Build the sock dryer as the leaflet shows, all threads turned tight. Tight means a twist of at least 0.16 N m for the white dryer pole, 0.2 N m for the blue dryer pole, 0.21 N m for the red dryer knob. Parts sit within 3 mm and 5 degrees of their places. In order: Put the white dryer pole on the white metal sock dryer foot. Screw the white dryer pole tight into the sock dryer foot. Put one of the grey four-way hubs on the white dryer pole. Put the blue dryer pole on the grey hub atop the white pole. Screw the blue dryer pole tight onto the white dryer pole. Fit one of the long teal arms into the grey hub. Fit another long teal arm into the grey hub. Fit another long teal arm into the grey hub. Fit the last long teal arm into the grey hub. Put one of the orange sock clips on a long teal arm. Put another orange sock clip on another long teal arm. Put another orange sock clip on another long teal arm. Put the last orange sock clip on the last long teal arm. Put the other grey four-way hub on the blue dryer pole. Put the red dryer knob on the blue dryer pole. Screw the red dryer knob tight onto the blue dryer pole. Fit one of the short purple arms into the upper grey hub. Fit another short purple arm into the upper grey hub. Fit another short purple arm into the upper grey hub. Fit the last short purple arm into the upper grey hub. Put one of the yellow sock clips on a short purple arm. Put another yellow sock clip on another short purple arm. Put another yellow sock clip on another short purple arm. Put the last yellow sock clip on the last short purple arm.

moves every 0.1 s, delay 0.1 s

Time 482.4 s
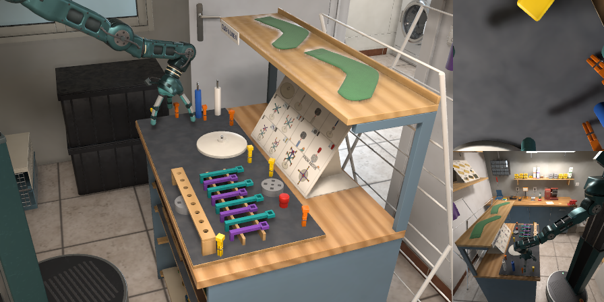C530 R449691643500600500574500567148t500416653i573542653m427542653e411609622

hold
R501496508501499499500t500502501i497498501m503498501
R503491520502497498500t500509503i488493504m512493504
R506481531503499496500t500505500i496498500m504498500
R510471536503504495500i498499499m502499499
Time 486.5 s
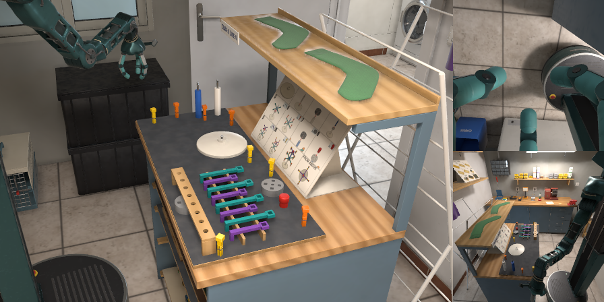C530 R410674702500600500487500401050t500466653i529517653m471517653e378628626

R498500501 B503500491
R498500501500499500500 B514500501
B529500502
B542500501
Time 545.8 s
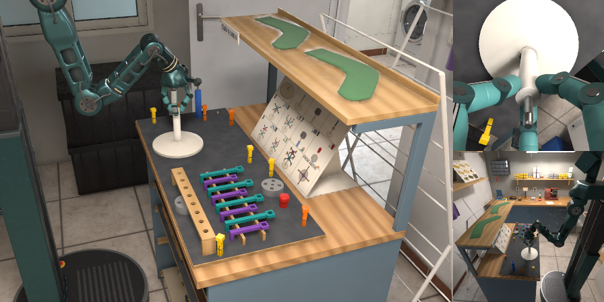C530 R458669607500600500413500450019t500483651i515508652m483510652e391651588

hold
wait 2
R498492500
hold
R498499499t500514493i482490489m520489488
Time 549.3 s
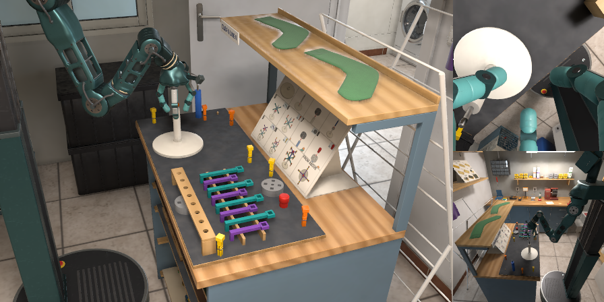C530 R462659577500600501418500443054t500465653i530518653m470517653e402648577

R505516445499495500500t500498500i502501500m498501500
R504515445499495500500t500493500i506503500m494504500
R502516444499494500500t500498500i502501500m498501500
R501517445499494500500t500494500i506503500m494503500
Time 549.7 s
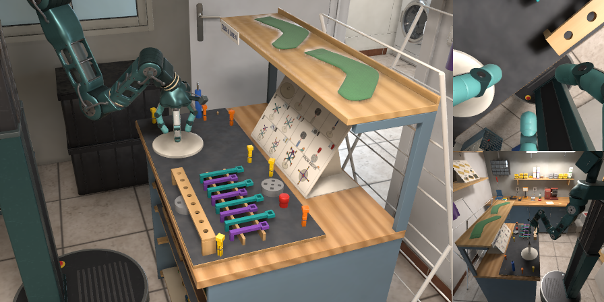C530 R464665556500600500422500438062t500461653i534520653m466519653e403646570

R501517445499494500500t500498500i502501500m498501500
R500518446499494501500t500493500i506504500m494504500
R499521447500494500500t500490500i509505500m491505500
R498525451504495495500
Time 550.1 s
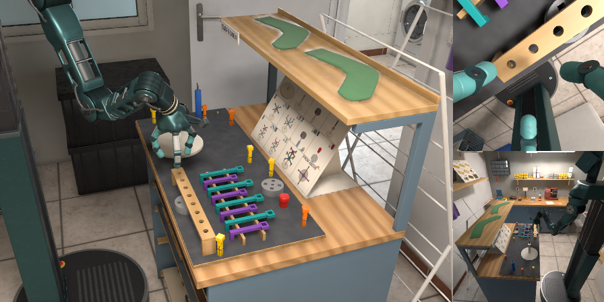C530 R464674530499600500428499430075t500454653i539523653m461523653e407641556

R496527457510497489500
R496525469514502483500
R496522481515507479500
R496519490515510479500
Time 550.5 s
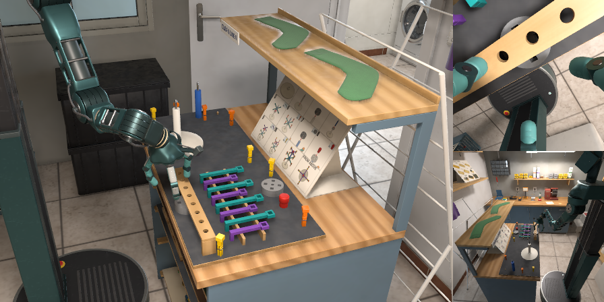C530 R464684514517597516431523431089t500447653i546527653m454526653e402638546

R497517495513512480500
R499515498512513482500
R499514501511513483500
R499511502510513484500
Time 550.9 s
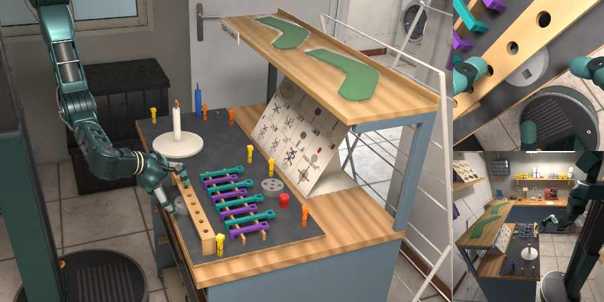C530 R463691512547584529432555451090t500447653i546527653m454527653e394640546

R499510502509513486500
R499509501508513488500
R500509502507512490500
R503506502504508493500
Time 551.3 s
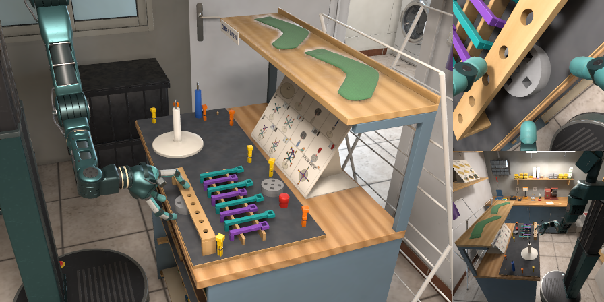C530 R464694513565570528437571470090t500447653i546527653m454527653e391643548

R506503503502504496500
hold
R502501501
hold
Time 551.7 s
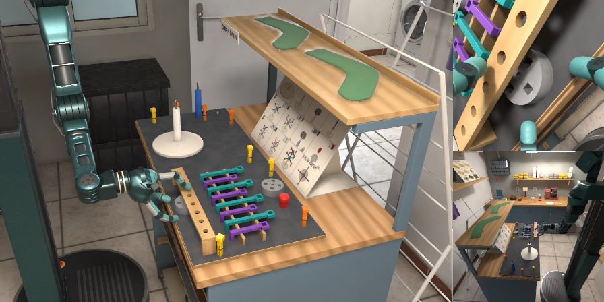C530 R465695514572564526440577478090t500447653i546527653m454527653e390644550

hold
R506500504
R511499507500500501500
R518499509m499500499
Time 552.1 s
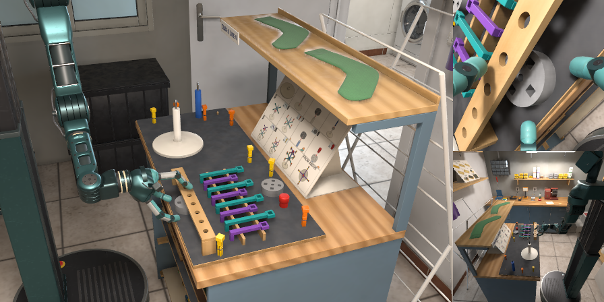C530 R468695515572564526439576478090t500447653i546527653m454527653e391644551

R521499509
R518500506
R511500503
R506499502m500500501
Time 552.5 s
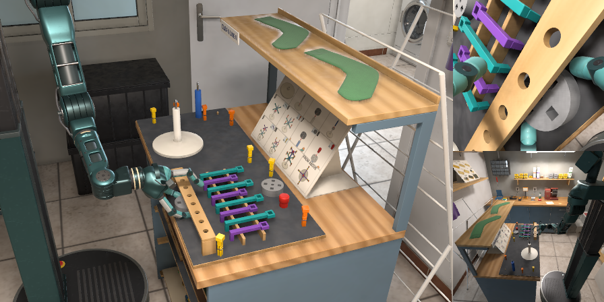C530 R474695518572565526439576478090t500447653i546527653m454527652e393644552

R503500501
R501500501
hold
Rt500503500i498499500m502499500
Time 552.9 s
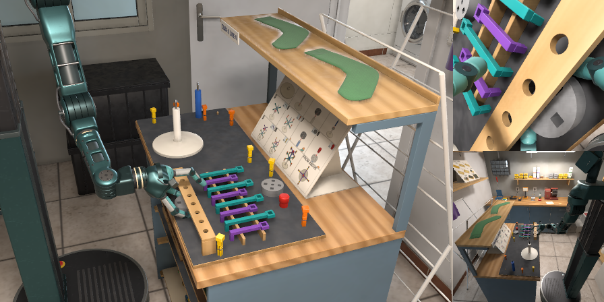C530 R475695518572565526439576478090t500447653i546527653m453527653e394643552

Rt500505500i496498500m504498500
Rt500505500
Rt500505500i496498500m504498500
Rt500505500i496497500m504498500
Ri496498500m504497500
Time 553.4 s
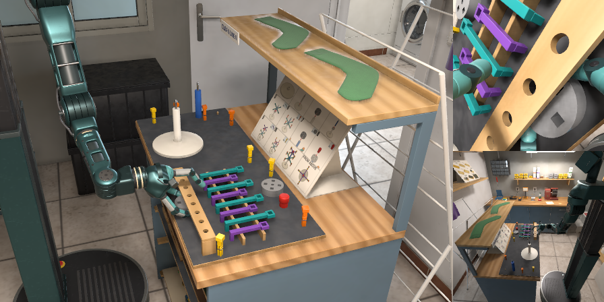C530 R475695518572565526439576478080t500453653i542524653m457525653e394643552

Rm503498499
Rt500504499i493496499m507496499
Rt500507499i489494498m511494498
Rt500507499i488493498m511493498
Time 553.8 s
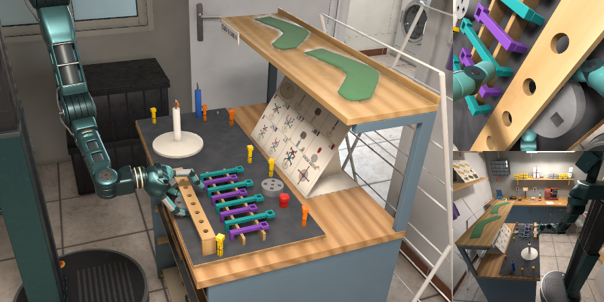C530 R475695518572565526439576478075t500456652i541523653m459523653e394643552

Rt500497501i498499500m502499500
Rm502499500
Ri498499500m503498500
Rt500498500i497498500
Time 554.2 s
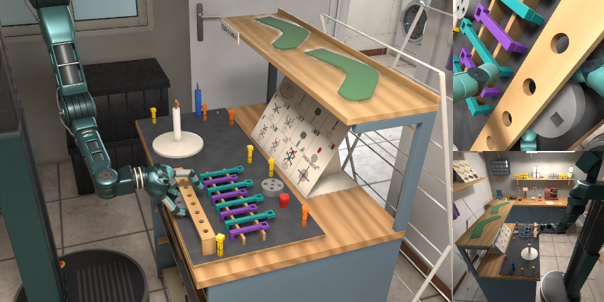C530 R475695518572565526439576478075t500456653i540523653m459524653e394643552

Ri496498499m504497499
Rm505497499
Ri495497499
Rm505497499
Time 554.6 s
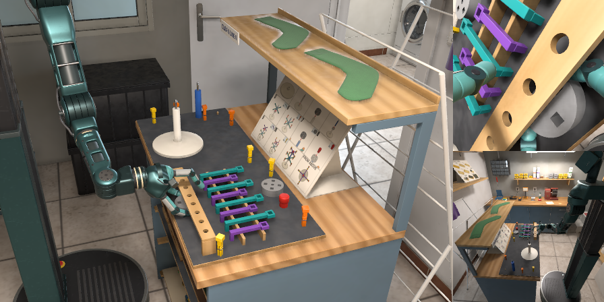C530 R475695518572565526439576478075t500456653i540523653m460523652e394643552

Ri494497499m506497499
hold
Ri494496499
Ri493496499m506496500
R500498500
R498497499m507496499
R490498497i492496499
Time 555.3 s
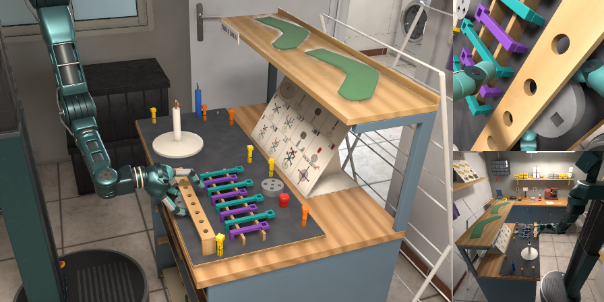C530 R475695518572565526439576478075t500456653i540523653m460523653e394644552

R483499494m508495499
R480500493i492495499
R480500493i491495499m508495499
R480500494
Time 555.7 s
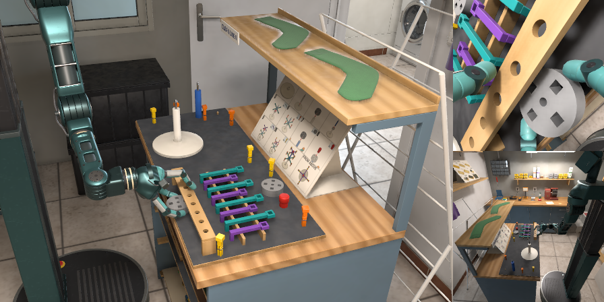C530 R469695516572564526439576478074t500456653i540523653m460523653e391644552

R482497494i491495498m509495498
R489487496501501499500i490494498
R496480499500501499500
R501482501497497503500m510494498
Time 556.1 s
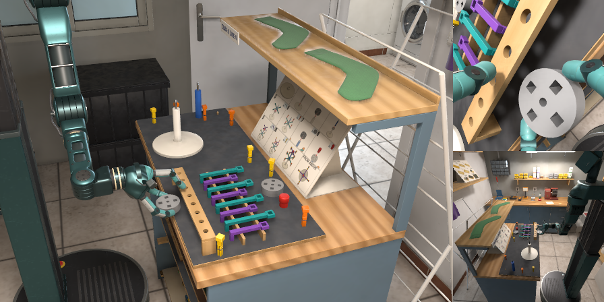C530 R463691513573564526440577480074t500456653i540523653m460523653e388645552

R502488502495493508500
R502492500493491512500
R501495500492490514500i489494498
R500496499491490515500m511494498
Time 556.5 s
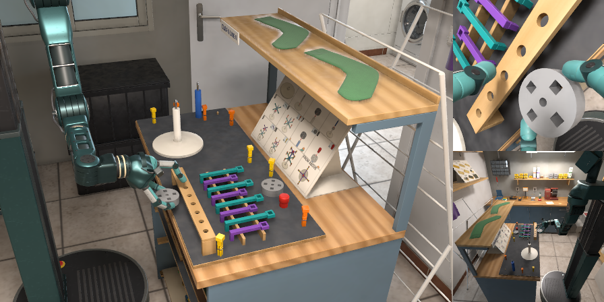C530 R463687514559577526432564465074t500456653i540523653m460523653e390645552

R499495499490491517500
R499494500489491519500i488493498
R500492502488491521500m512493498
R500491506487492522500
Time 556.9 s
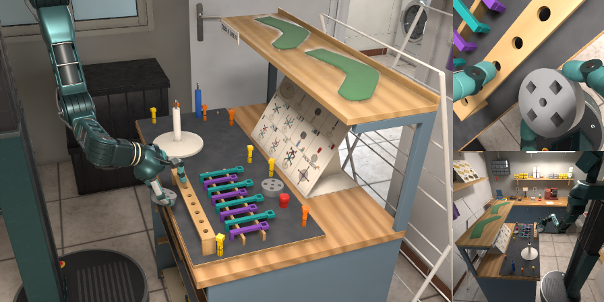C530 R462685514532593519424537446074t500456653i539523653m460523653e396642550

R501488513486493523500m512493497
R503484525486496522500
R505480536488499518500i488493498m513493497
R505479546494501510500i487493497
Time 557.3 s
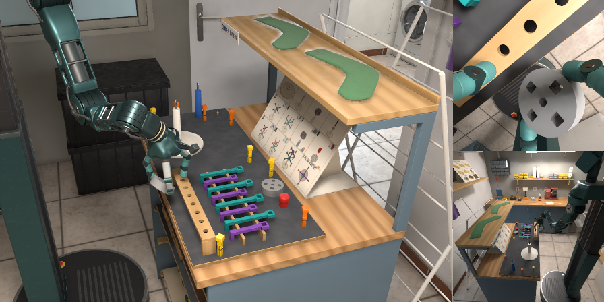C530 R462679523502600500422502438074t500456653i540523653m461523652e403643556

R507478552499502503500
R507480555501502499500i487492497
R507481555m513492497
R507482555i486492497
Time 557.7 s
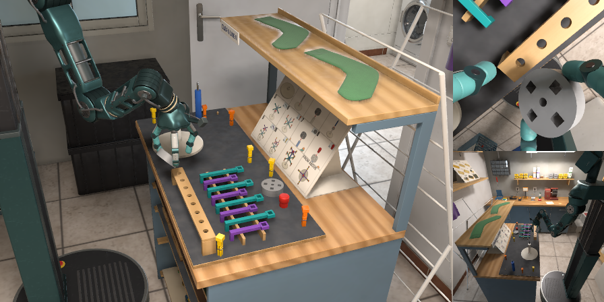C530 R464670545500600499420499440074t500456653i540523653m461523652e403646567

R507482555
R506482555501499500500m514492497
R504481555500498500500
R502480555500496500500i485492497
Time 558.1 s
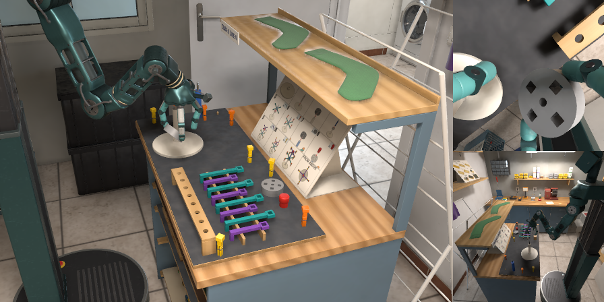C530 R467663566500600499421500439074t500456653i539523653m461523652e404647573

R500478554502492498500
R497476552505487494500m515492497
R493475547507483490500i485491497
R490477538511480486500
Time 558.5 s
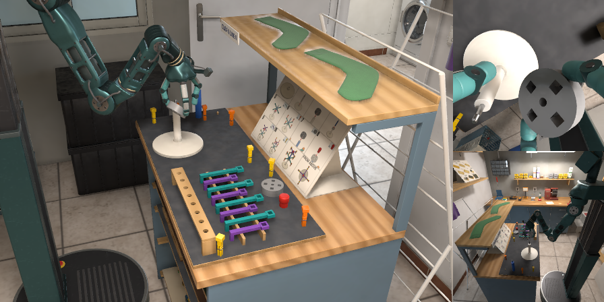C530 R466654589506600503430506429074t500456653i539523653m461523652e407646580

R490480530515481484500m515491497
R491485523519485482500i484491497
R492490518522491482500
R492495516524497484500m516491497
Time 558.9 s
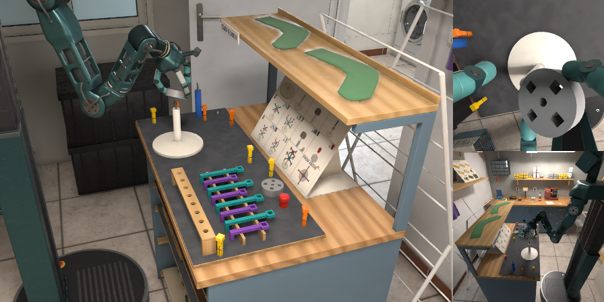C530 R462645603529590533456543421073t500456653i539523653m461523652e395650580

R493499515525501487500i484491496
R494503512524504490500
R495506508520505493500i483490496
R497511504512504496500m517490496
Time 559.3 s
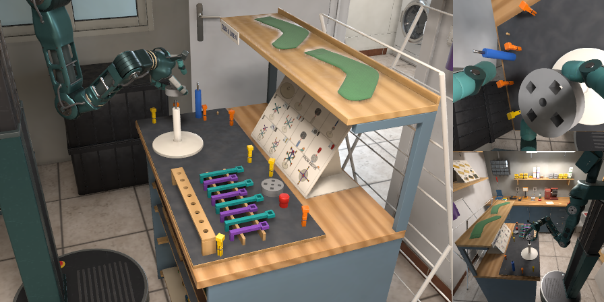C530 R460645609543569558463572442073t500456653i539523653m460523653e376653585

R499513502506502499500
R500508500502501500500
hold
R500500500m518490496
